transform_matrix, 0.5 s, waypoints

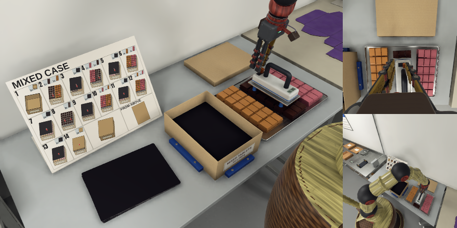R 553 -282 135, 13 1 -99, 5 -100 0, 32. Base. Camera -6 545 778, 58 -43 -69, -60 -80 -1
matrix: 0.991 0.047 0.125 0.553 0.046 -0.999 0.007 -0.282 0.125 -0.001 -0.992 0.135; gripper: 0.032
base: 0.000 0.000 0.000

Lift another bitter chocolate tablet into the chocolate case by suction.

matrix: 0.990 0.047 0.137 0.554 0.046 -0.999 0.009 -0.268 0.137 -0.003 -0.991 0.125
